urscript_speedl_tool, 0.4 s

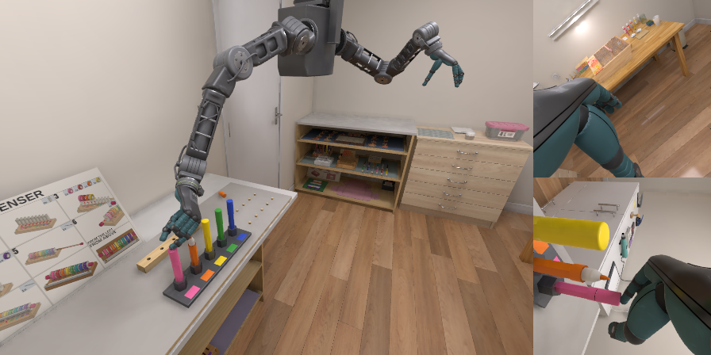R -251 401 477, -55 54 -64, 75 -1 -66, 17, tips 15 25 124, 14 72 126, 7 43 73, -10 40 66. L 754 93 1116, 0 100 0, -81 0 59, 96, tips 15 12 123, 21 -106 124, 4 -106 125, -13 -107 122. Base. Camera 570, -1 43 90, 100 1 0

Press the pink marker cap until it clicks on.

speedl(in_tool([0.008, -0.002, 0.001, 0.01, 0.00, -0.01]), a=5) # right
rq_move(217) # right
set_thumb([0.000, 0.000, 0.000]) # right
set_index([0.000, -0.007, 0.000]) # right
set_middle([0.000, -0.001, 0.003]) # right
set_ring([0.000, 0.000, 0.000]) # right
speedl(in_tool([0.000, 0.000, 0.000, 0.00, 0.00, 0.00]), a=5) # left
rq_move(0) # left
set_thumb([0.000, 0.000, 0.000]) # left
set_index([0.000, 0.000, 0.000]) # left
set_middle([0.000, 0.000, 0.000]) # left
set_ring([0.000, 0.000, 0.000]) # left
set_base([0.000, 0.000, 0.000])
